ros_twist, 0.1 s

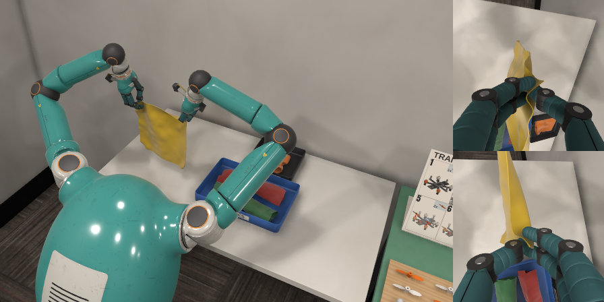R 464 22 279, 31 38 -87, 95 -14 28, 0, tips 0 -3 144, 12 1 147, -12 -1 146. L 456 216 277, 31 -10 -95, 95 3 31, 0, tips 0 7 146, 12 0 145, -12 -5 148. Base. Camera -632 -590 1163, 71 29 -64, 42 -91 5

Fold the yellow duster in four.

right_twist: {linear: {x: 0.000, y: 0.000, z: 0.000}, angular: {x: 0.00, y: 0.00, z: 0.00}}
right_gripper: {position: 0.000}
right_thumb: {thumb_x: 0.000, thumb_y: 0.000, thumb_z: 0.000}
right_index: {index_x: 0.000, index_y: 0.000, index_z: 0.000}
right_middle: {middle_x: 0.000, middle_y: 0.000, middle_z: 0.000}
left_twist: {linear: {x: 0.000, y: 0.000, z: 0.000}, angular: {x: 0.00, y: 0.00, z: 0.00}}
left_gripper: {position: 0.000}
left_thumb: {thumb_x: 0.000, thumb_y: 0.000, thumb_z: 0.000}
left_index: {index_x: 0.000, index_y: 0.000, index_z: 0.000}
left_middle: {middle_x: 0.000, middle_y: 0.000, middle_z: 0.000}
cmd_vel: {linear: {x: 0.000, y: 0.000}, angular: {z: 0.00}}
